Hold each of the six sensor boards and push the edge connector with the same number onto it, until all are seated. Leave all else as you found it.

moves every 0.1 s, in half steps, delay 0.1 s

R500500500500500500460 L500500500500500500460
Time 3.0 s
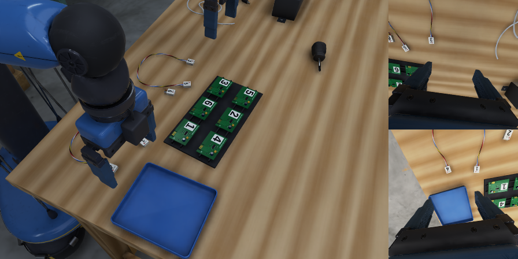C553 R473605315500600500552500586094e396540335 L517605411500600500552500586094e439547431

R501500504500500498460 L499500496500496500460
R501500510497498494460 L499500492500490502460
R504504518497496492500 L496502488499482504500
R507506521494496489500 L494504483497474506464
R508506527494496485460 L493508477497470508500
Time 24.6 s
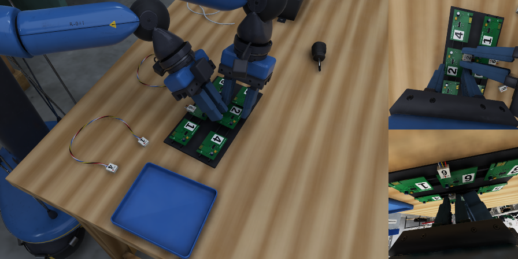C553 R514618349558574465551500586014e402567356 L522620355486597479415500553039e461557407

L482502504
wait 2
R509498495 L488502504501504506500
R506498497500500498500 L492502503501502504500
R502498500 L496500501500500502500
R500498500500502500500 L500498498498496500500
R498498500
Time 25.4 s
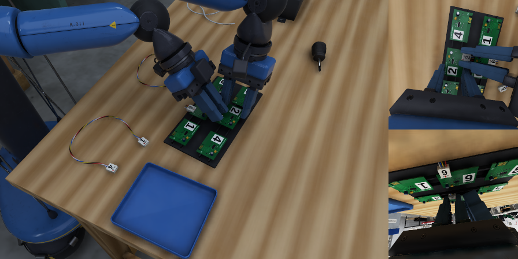C553 R514618349558574466551500586014e402567356 L522621355486597479415500553039e461557407

R498498502 L502500500
L502500500
hold
R498500502
R498506502 L500508500500500498500
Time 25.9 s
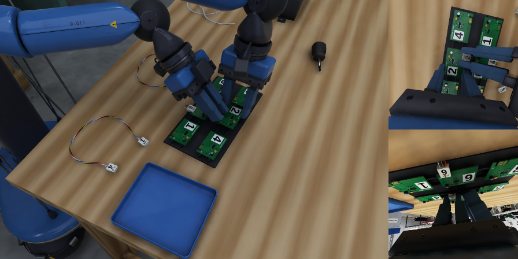C553 R514618349558574465552500586014e402566356 L522621355486597478414499552039e461557407

R498514502 L498514500
R498512502 L498514500
R498508500500500500510 L498510500500500500511
R500504500500498500506 L498506500
hold
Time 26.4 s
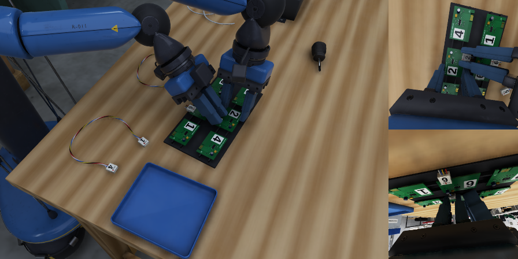C553 R514621349558574465551501586014e402566356 L522624355486597478415500552041e461557407

hold
R498500500
hold
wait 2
R500484500 L500490500
R494468499500502500500 L498478500
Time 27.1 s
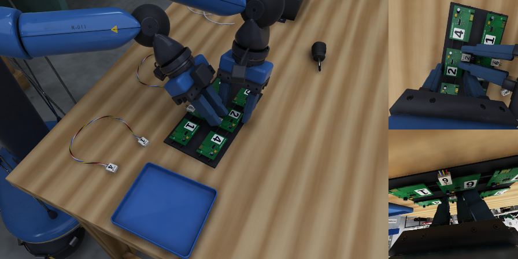C553 R514620349558574465551500586020e402566356 L522623355487597478415500552050e461557407

R468470490500504500500 L490466497
R441480482500506498503 L477464493
R422490474499508496500 L460476489
R411496470498508498500 L446494485
R407502468498508498500 L439502482
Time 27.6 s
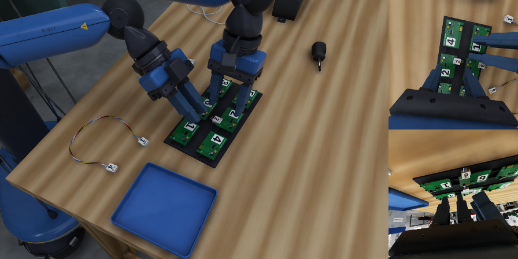C553 R498615344557573462555500583020e386576353 L514617353487597478415500552050e454563408

R411504470498508498500 L441504484
R420506473498508498500 L448506487
R430508475498510498500 L456508488
R447508481498508498500 L466508490
R464508489498506498500 L477506493
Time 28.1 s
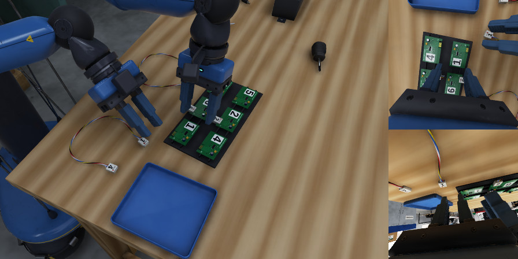C553 R477616337556571457561500579023e366583350 L500618349487597478415500552050e444569409

R483506494 L490502497
R495502497500502500500 L496502501
hold
hold
R500508502 L497504494
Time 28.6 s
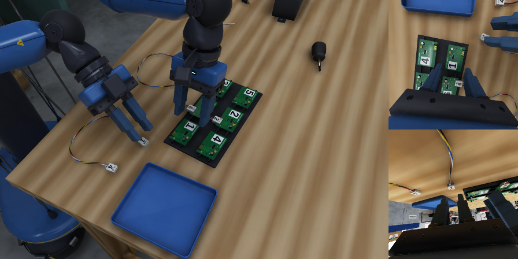C553 R475617336555571456563500578023e364583350 L499619348487597478415500552050e443570410

R501518504500502500500 L494510489
R500522502 L495516491
R500522502500502500500 L497518494
R500516500 L498516498
R500510500 L500512500
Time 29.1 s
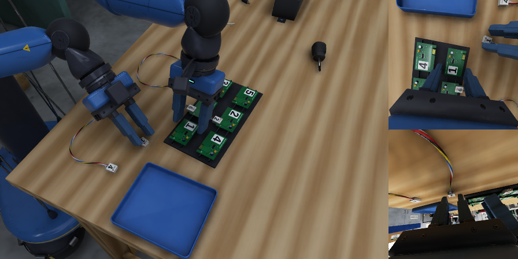C553 R475622337554571455564500577023e364583350 L498623346486597478415500552050e443570409

R500504500
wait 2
R500500500500500500477 L498500500500500500460
L498500500500500500460
L500500500500500500460
L500498500500500500460
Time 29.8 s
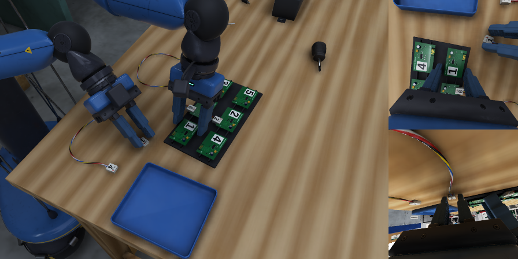C553 R475623337554571455564500577023e365583350 L498624346487597478415500552041e443570409

L500498500500500500490
L500500500500500500490
L500500502500500500490
hold
hold
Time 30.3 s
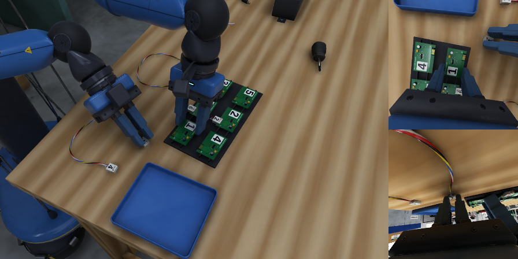C553 R475623337554571455564500577014e365583350 L498624347487597478415500552039e443570409

hold
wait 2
R500488500500498500500
R500478502500496500500
R509474509500494500500
R518474516500492500500
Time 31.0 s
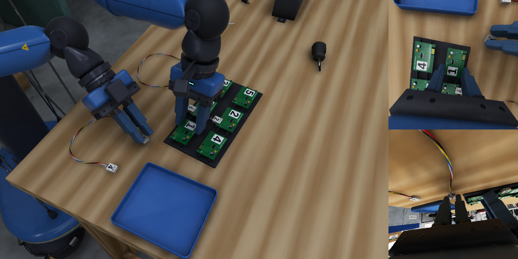C553 R476620337556571456562500579014e365583350 L498624347487597478415500552039e443570409

R528486528500490500500
R535502536500488500500
R536512525500488500500
R531514508500490500500
R524512497500492500500
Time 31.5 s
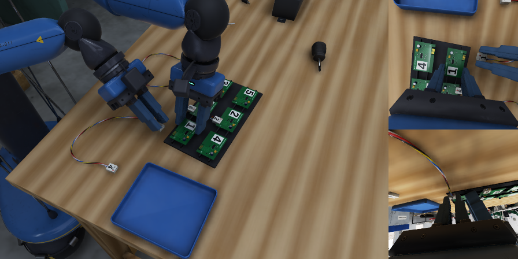C553 R484620344559571461554500584014e370582351 L498624347487597478415500552039e443570409

R517508494500492500500
R509504495
R504500497
hold
hold
R502498500500500498500
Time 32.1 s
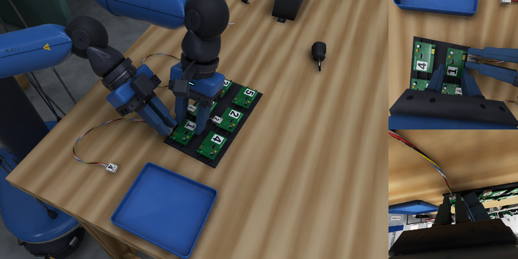C553 R488621343561571464551500586014e373581351 L498624347487597478415500552039e443570409

R506498499499502496500
R506500499
R506500497 L498500500
R507498495 L496500501500502502500
R511498494498498498500 L492500501503506504500
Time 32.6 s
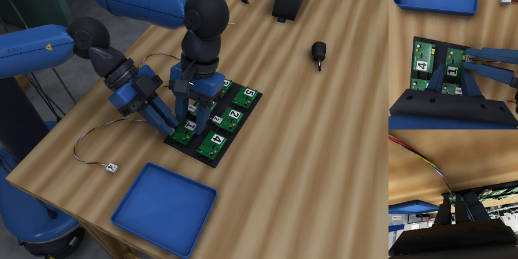C553 R489621342561570463552500586014e374581351 L498624347487597478414500552039e443570409

R509498495
R505498495499500496500
R506498497 L490502503
hold
hold
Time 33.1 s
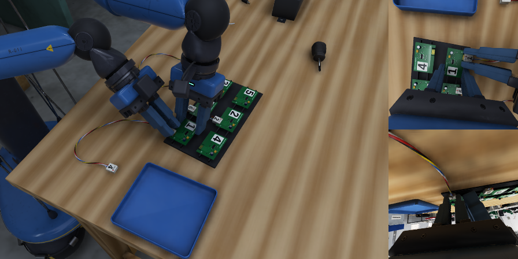C553 R489621342562570463551500586014e374581351 L498624346487597479415500553039e443570409

R509498495 L490502503501504504500
R513498492 L488502504501506506500
R515496492 L485502506
R515498492497500496500 L485502506503508506500
R513498492
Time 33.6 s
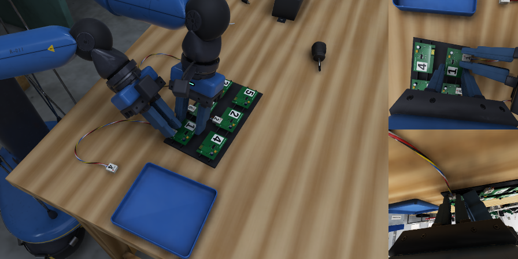C553 R490621341561570463551500586014e375580351 L498624346486597478415500553039e443570409

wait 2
R510498497 L489502506503504506500
R506498497500498498500 L492502503501502504500
R504498499 L496502503498500502500
R500498502500500500500 L500500500498498500500
R498498502 L500500500500498498500
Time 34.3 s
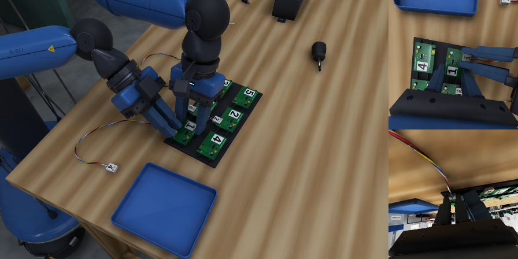C553 R490621341561570464551500586014e375580351 L498624346486596477415500552039e443570409

hold
R498500502
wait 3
R500498500500500500510 L500500500500500500511
R500498500500500500506
hold
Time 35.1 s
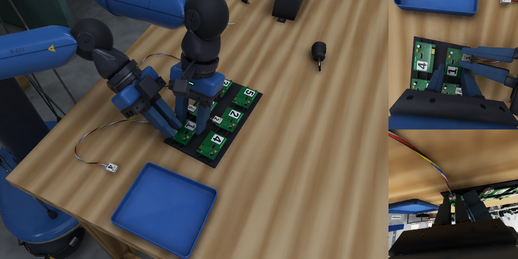C553 R490621341561570463551500586014e375580351 L498624347487597478415500552039e443570409

hold
L498500500
R500500500
hold
hold
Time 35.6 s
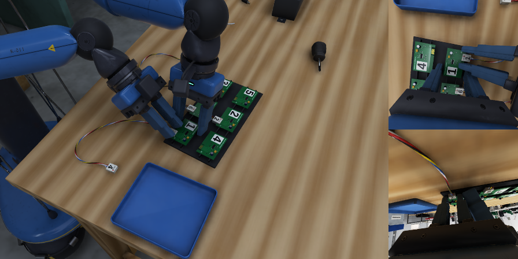C553 R490621341561570463551500586020e375580351 L498624347487597478415500552050e443570409

R498480500 L500488500
R491464495500498500500 L502476500
R467470478500494500500 L509466495
R440484458500492500503 L519466491
R424494446502490500500 L532478484
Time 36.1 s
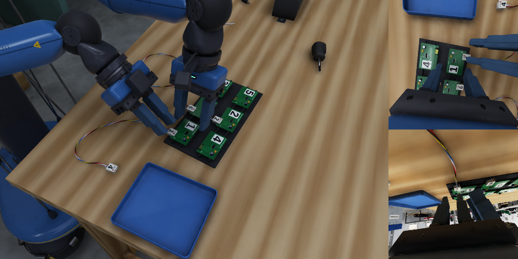C553 R483615336563570466548500588020e367582349 L500618346487597477414500552050e445568408

R419500442500490500500 L543494478
R422504444500490500500 L547504477
R431508451500490502500 L546508482
R447510465500492502500 L535508487
R465510477500492500500 L523506491500498500500
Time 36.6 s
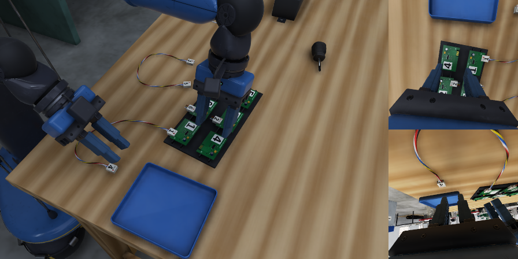C553 R465616323565571472540500592023e349584347 L511618340486597478415500552050e454560402

R482506488
hold
L500500500
hold
hold
R500508502 L495504495
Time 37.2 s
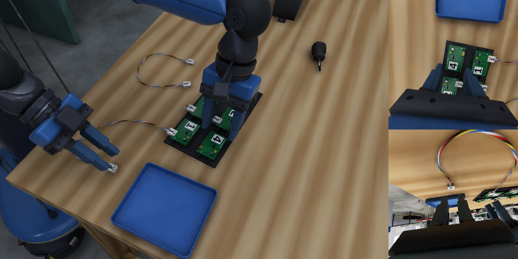C553 R461617321566571474537500593023e344584348 L513619340487597478414500551050e457556400

R500518502 L492512489
R498522500 L495516491500502500500
R498520500 L497518496
R500518500 L498514500
R500512502 L500510500
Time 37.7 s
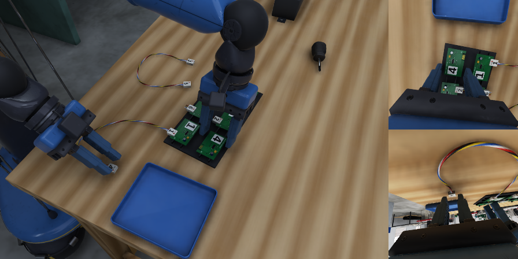C553 R461623321566571474537500593023e344584348 L512623338486597478415500552050e457556399

hold
hold
R500500500500500500477 L500500500500500500460
L500500500500500500460
L500498500500500500460
hold
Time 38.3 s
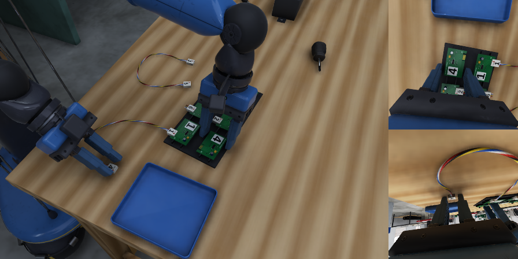C553 R461623322566571474537500593023e344584348 L512624338486597478415500552050e457555399

L500500500500500500490
L500500500500500500490
L500500500500500500490
hold
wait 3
R500484500
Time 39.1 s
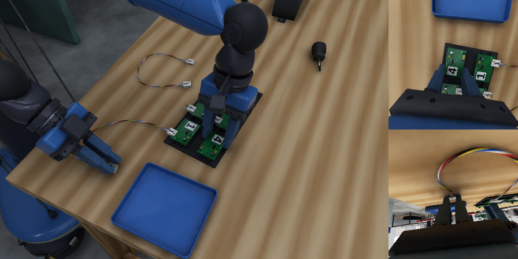C553 R461623322566571474537500593014e344584348 L512624338486597478415500552039e457555399

R502468500500502500500
R515458504500504500500
R534458512500506500500
R560474522500508500500 L500496500
R579494534500508500500 L500492500
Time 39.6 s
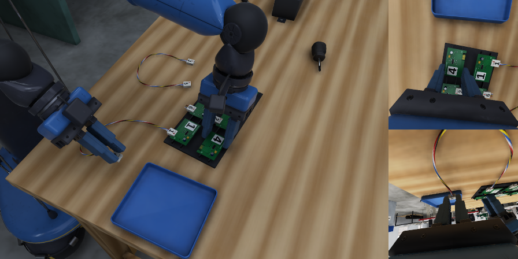C553 R469614324565571471541500591014e352584347 L512623338486597478415500552039e457555399

R588502538500506500500 L500490502
R588502538500506500500 L500488502
R580502538500506500500 L500488500
R573504532500506500500 L500490498
R561506520500506500500 L498494500
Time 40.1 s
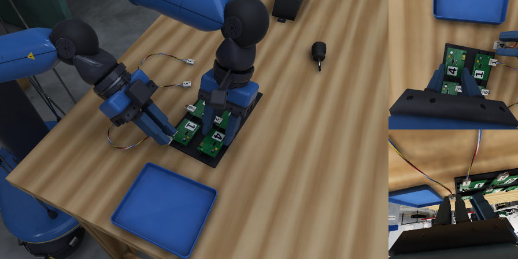C553 R490615333562571467547500588014e372581348 L512621338486597478415500552039e457556399

R550508509502506500500
R536510499502504500500
R523510491500504500500
R511506492
R503502495
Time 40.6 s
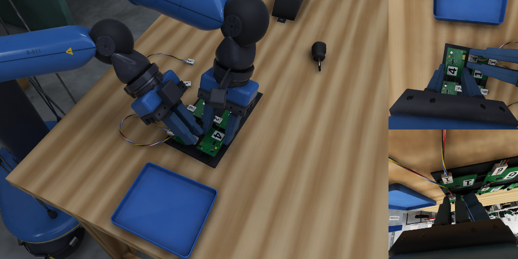C553 R501618334561571464551500586014e385576350 L512621338486597478415500552039e457556399

hold
R500498500
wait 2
R502498500
R504498499500500502500
R506498497
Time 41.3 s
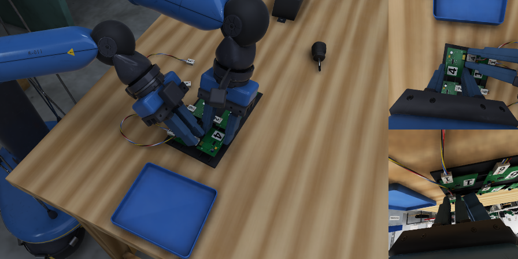C553 R502618334561571464551500586014e387576350 L512621338486597478415500552039e457556399

R506500497
R507500495500500498500 L496500501500502502500
R509498495 L492502501502504502500
R507498495 L490500503502504502500
L490500503501504504500
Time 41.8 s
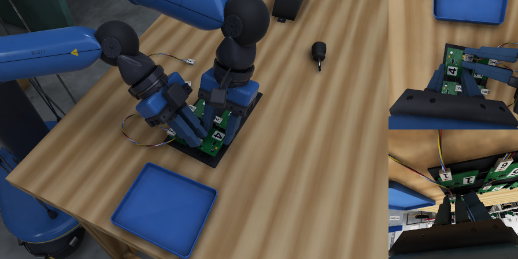C553 R503618333560571464551500586014e388575349 L512621338487597478415500552039e457556399

hold
hold
R509498495497498496500 L490502503503504504500
R513498494 L488502504503506504500
R515498492 L486502504503508506500
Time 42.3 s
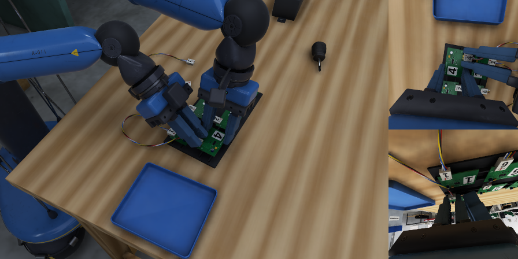C553 R504618333560571464551500586014e388575349 L512620338486597478415500553039e457556399

R515498492 L483502506
R513498492
hold
R513496492497500494500
hold
